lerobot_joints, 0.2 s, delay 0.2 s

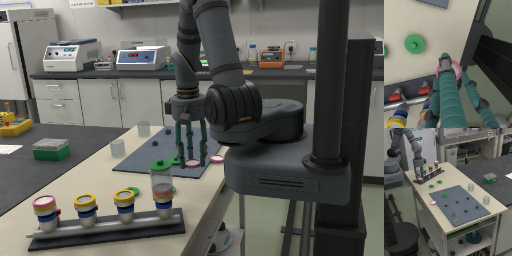R joints -61 108 18 136 -8 30 -21, 312 -54 124, 1 -1 -100, -56 -83 0, 52. Torso joints 771. Base. Camera -51 910 564, 33 -89 -31, -94 -33 -6
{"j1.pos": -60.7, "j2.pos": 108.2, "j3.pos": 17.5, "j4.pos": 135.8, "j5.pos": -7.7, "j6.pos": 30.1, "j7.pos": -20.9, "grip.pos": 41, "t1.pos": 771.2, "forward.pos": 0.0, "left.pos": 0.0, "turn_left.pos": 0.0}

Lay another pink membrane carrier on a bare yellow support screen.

{"j1.pos": -64.3, "j2.pos": 92.0, "j3.pos": 11.0, "j4.pos": 128.7, "j5.pos": -12.2, "j6.pos": 46.5, "j7.pos": -5.7, "grip.pos": 35, "t1.pos": 771.1, "forward.pos": -0.1, "left.pos": -0.1, "turn_left.pos": 0.0}
